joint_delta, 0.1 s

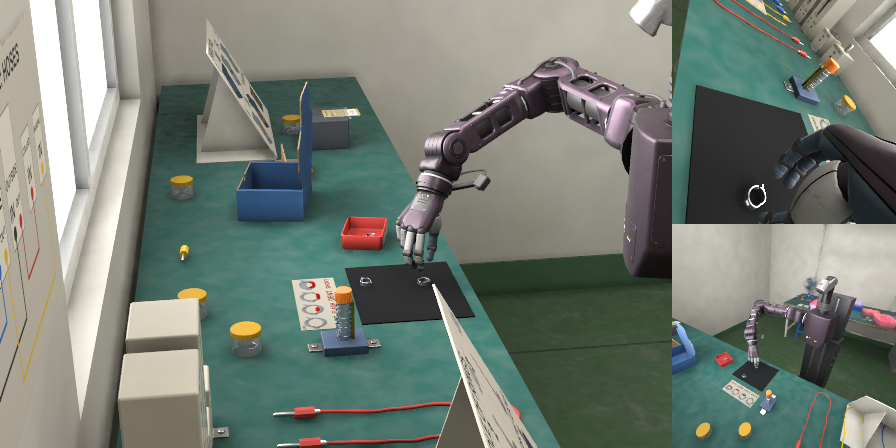R joints 101 67 -118 113 104 -38 -28, 443 -193 47, 0 -1 -100, 45 89 0, 30, tips 12 18 105, 20 60 105, 5 60 105, -8 34 55, -18 33 50. Torso joints 561. Base. Camera 332 1583 819, 14 -92 -37, -99 -14 -2

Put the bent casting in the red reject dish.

R509493477503503516499501t500499500i500500500m500500500r500500500l500500500 T498 B500500500
